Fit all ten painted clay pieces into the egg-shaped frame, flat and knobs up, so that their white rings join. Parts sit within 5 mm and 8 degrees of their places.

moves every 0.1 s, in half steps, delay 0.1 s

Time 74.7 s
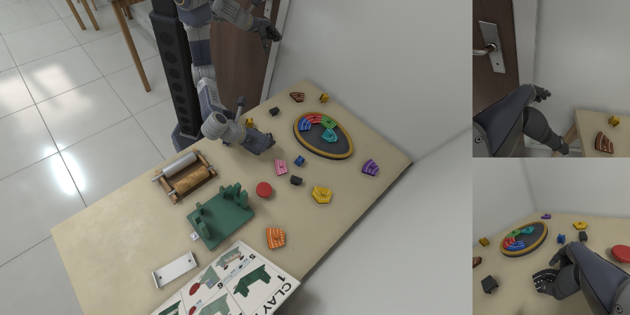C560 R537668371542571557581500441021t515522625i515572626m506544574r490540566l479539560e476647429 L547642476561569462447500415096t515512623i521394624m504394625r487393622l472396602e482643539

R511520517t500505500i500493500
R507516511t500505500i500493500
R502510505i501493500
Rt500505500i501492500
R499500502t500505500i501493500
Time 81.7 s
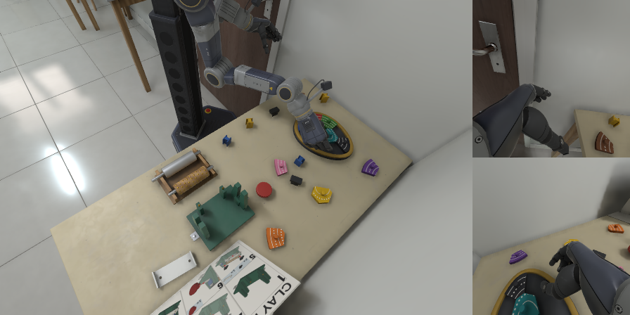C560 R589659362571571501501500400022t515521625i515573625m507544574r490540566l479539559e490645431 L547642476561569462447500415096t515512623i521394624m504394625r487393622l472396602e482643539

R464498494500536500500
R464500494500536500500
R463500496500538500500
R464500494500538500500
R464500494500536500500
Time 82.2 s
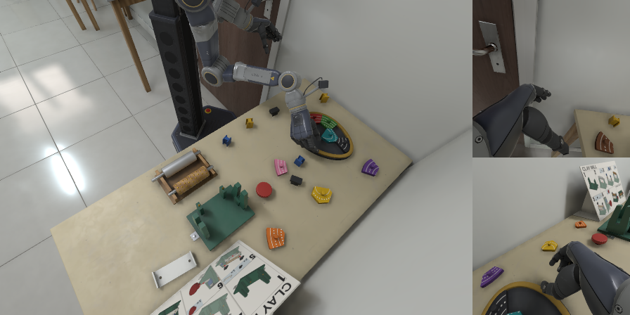C560 R579659359567570475465500406022t515521625i515573625m507544574r490540566l479539559e488645434 L547642476561569462447500415096t515512623i521394624m504394625r487393622l472396602e482643539

R464500494500536500500
R464500494499538502500
R466500495501538503500
R466502495502536501500
R466502495500536500500
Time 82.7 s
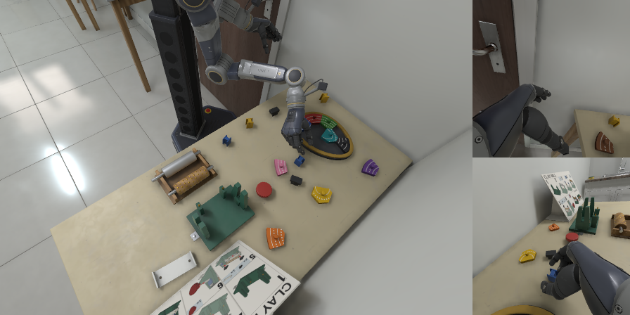C560 R569659356553571453434500425022t515521625i515573625m507544574r490540566l479539559e492644435 L547642476561569462447500415096t515512623i521394624m504394625r487393622l472396602e482643539

R464502494500536500500
R465504492500536500500
R465506492500538500500e535486508
R467506493500538500500
R467510493500536500500
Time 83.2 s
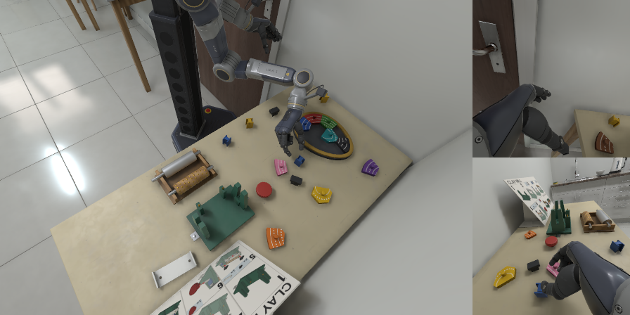C560 R558660353534571438412500452022t515521625i515573625m507544574r490540566l479539559e500641437 L547642476561569462447500415096t515512623i521394624m504394625r487393622l472396602e482643539

R467514491500536500500
R471518492500530500500
R477520494500524500500
R484522497500516500500
R492520499500508500500
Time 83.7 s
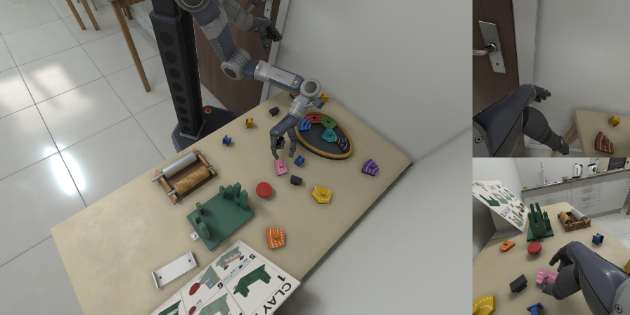C560 R550665350514570430402500481022t515521625i515573625m507544574r490540566l479539559e507638436 L547642476561569462447500415096t515512623i521394624m504394625r487393622l472396602e482643539

R496510501
R497502501
hold
hold
R501510492t500506499i500496500
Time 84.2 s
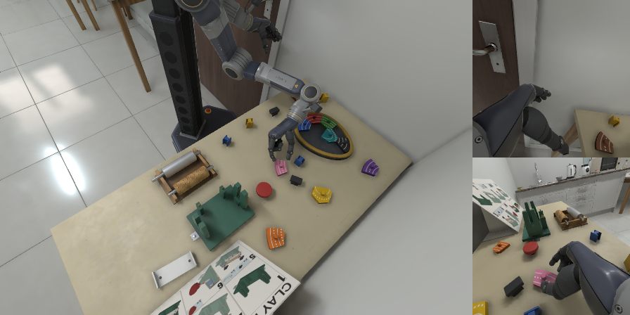C560 R549668350511570430401500484022t515521625i515573625m507544574r490540566l479539559e508638435 L547642477561569462447500415096t515512623i521394624m504394625r487393622l472396602e482643539

R500520481
R500522483t500505500i500496500
R501518490t500503500i500496500
R499510496t500503500i500496500
Rt500504500i500496500
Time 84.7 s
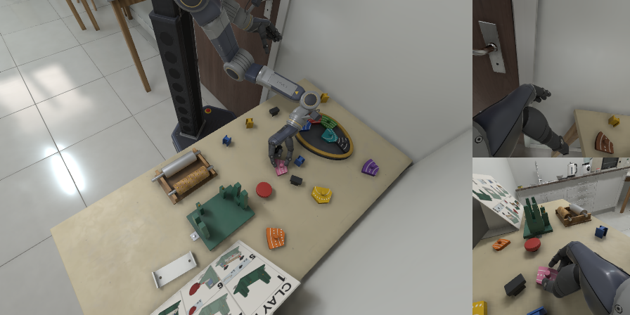C560 R549673347511570430401500484014t516527624i515568625m507544574r490540566l479539559e509637433 L547642476561569462447500415096t515512623i521394624m504394625r487393622l472396602e482643539

R497500501i500496500
Rt499504500i500496500
Rt499504500i500496500
Rt499504500i500501500
Rt499501499i500498499
Rt499502499i500496499m500500499r500501498l500500499
Rt499502499m500500498l500500498
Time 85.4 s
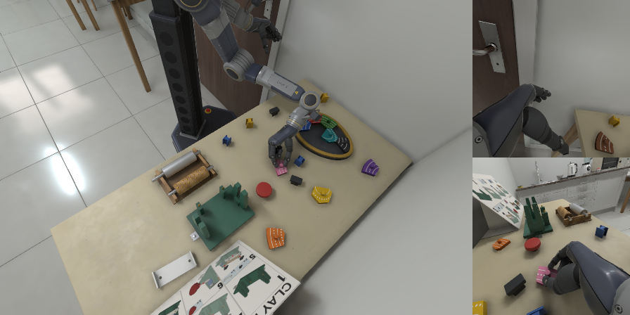C560 R549673347511570430401500484007t516532625i515564625m507544574r490540566l479539559e509637433 L547642477561569462447500415096t515512623i521394624m504394625r487393622l472396602e482643539

Rm500500497r500500497
Ri500499500r500500498
Rl500501499
hold
Ri500499500m500500499
Rt499502500
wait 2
Rt499503499i500498499
hold
Ri500498500
hold
R500486500
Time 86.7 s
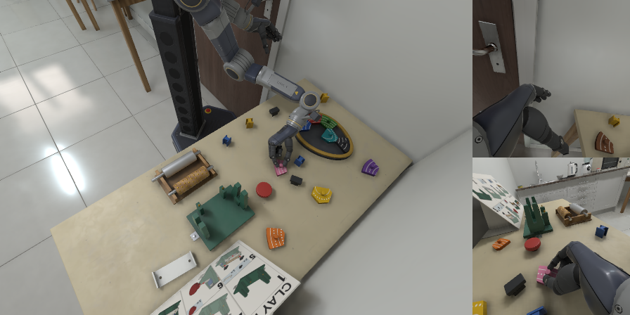C560 R549673347511570430401500484004t516533624i516560625m507544570r490541563l479540557e509637433 L547642477561569462447500415096t515512623i521394624m504394625r487393622l472396602e482643539

R503470499500498500500
R517448493500490500500
R532428486500482500500
R545430480500472500500
R555444476500466500500
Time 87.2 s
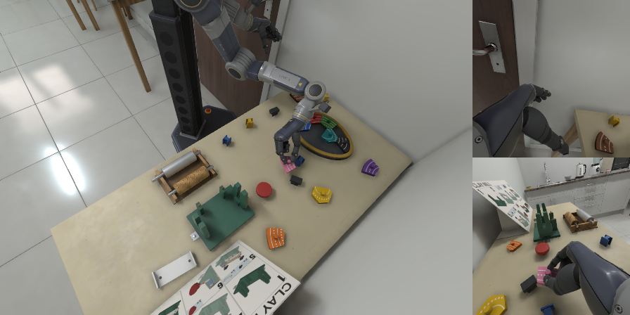C560 R555660344518571432403500474003t515534624i516560626m507544570r490541563l479540557e511636433 L547642476561569462447500415096t515512623i521394624m504394625r487393622l472396602e482643539

R557460475500464500500
R556470477498462499500
R551478480498462499500e504498499
R548482483500462500500t501502500
R548486485501462498500
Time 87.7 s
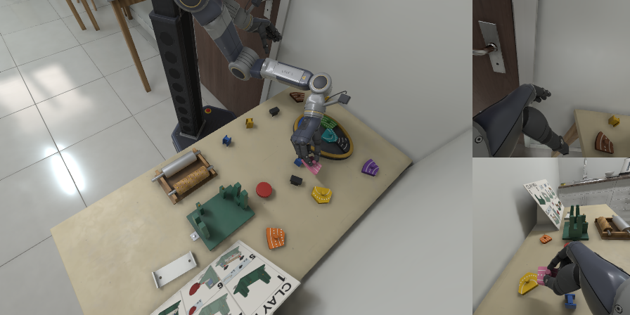C560 R572651338540571443418500442003t515534624i516560626m507544570r490541563l479540557e514634431 L547642476561569462447500415096t515512623i521394624m504394625r487393622l472396602e482643539

R543488485499462497500
R540492488498462499500
R537492490500464500500
R537494491501464498500t501503500i501497499
R535494495499462497500
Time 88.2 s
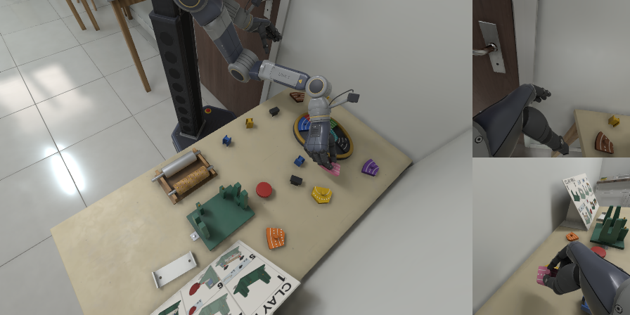C560 R585649335558571461444500417003t516534624i516560626m507544570r490541563l479540557e514635429 L547642476561569462447500415096t515512623i521394624m504394625r487393622l472396602e482643539

R531496496500462500500
R528496497500462500500
R527496501500462500500
R523498501500464500500
R522498503501464498500
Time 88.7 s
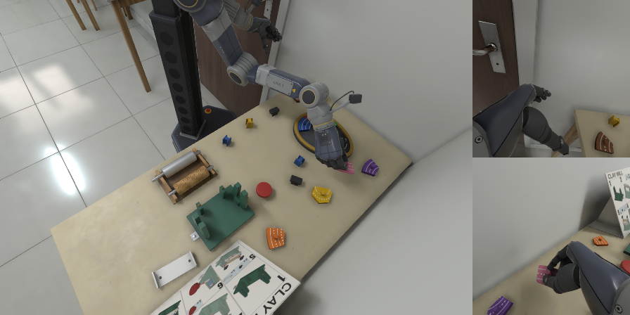C560 R594648335568571484477500403003t516534625i516560625m507544570r490541563l479540557e513635425 L547642476561569462447500415096t515512623i521394624m504394625r487393622l472396602e482643539

R519498506501462498500
R516498508498462499500
R516498510498462499500
R513498513500462500500
R509498516500462500500
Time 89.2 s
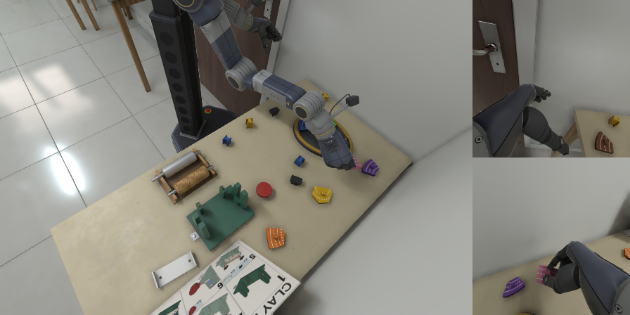C560 R600648338570571509513500401003t516534625i516560625m507544570r490541563l479540557e511635418 L547642476561569462447500415096t515512623i521394624m504394625r487393622l472396602e482643539

R509498518500462500500
R506498519500462500500
R503498522501462498500
R500498523501464498500
R497498527500464500500
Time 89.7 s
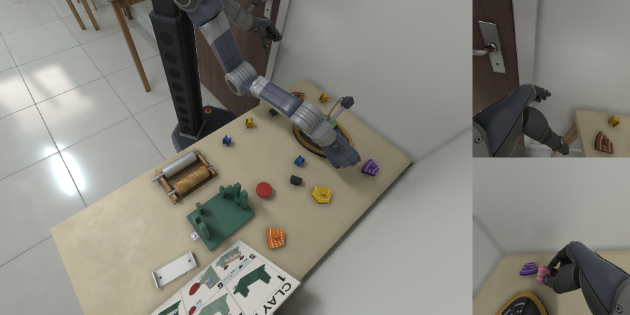C560 R602648344562571534548500412003t516534625i516560625m507544570r490541563l479540557e511634411 L547642476561569462447500415096t515512623i521394624m504394625r487393622l472396602e482643539

R497498528500462500500
R496498530500462500500
R493500533500462500500
R488498536500464500500
R485498537500464500500
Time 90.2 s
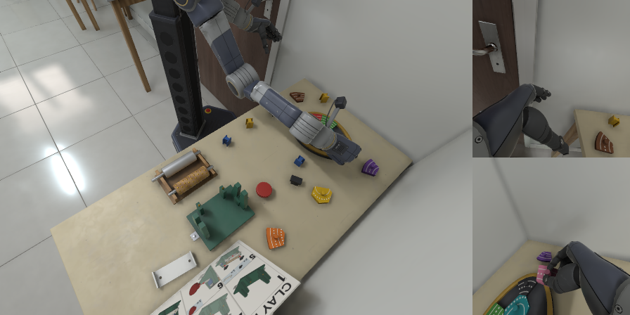C560 R600649353546571553576500435003t516534625i516560625m507544570r490541563l479540557e512631404 L547642476561569462447500415096t515512623i521394624m504394625r487393622l472396602e482643539

R484500541500462500500
R483500543500462500500
R480500546500462500500
R477500547502462501500
R474500550502464501500
